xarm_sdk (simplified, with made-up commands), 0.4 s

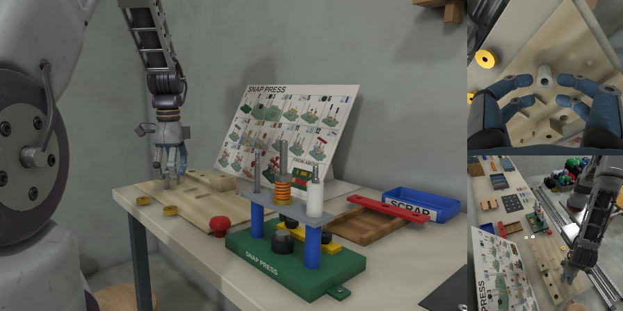R 687 457 857, 0 0 -100, 68 74 0, 33, tips 19 -24 131, 18 25 131, -18 24 131, -18 -24 131. Camera 325 -316 1104, 57 79 -22, 81 -59 -2
arm.set_servo_cartesian([687.1, 456.5, 857.3, -179.8, 0.0, 137.5])
arm.set_gripper_position(221)
arm.move_thumb(19.0, -24.2, 130.6)
arm.move_index(18.4, 24.5, 130.8)
arm.move_middle(-18.4, 24.2, 130.6)
arm.move_ring(-18.4, -24.1, 131.0)

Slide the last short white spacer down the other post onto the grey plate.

arm.set_servo_cartesian([687.0, 456.6, 854.6, -179.8, 0.0, 137.4])
arm.set_gripper_position(211)
arm.move_thumb(18.5, -22.3, 130.6)
arm.move_index(18.4, 22.6, 130.7)
arm.move_middle(-18.4, 22.3, 130.6)
arm.move_ring(-18.4, -22.2, 131.0)
